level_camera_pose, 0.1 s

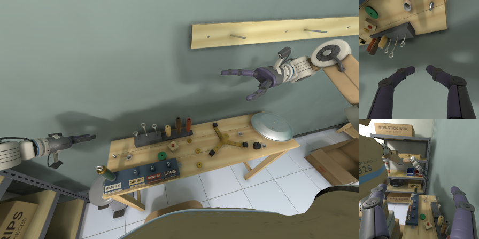R 182 204 344, -97 7 -25, -25 -2 97, 126, tips 0 -74 146, 0 74 147. L -399 444 306, 29 64 71, -95 24 18, 21, tips 0 22 146, 0 -15 145. Base. Head -14 47. Camera 689, 0 74 68, 100 0 0
R546551336403507475475498597126t500500500i500500500 L400611326529564571405524518021t500500500i500500500 B500500500 E500500

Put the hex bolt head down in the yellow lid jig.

L400619326529566569416553485018t500498500i500495501
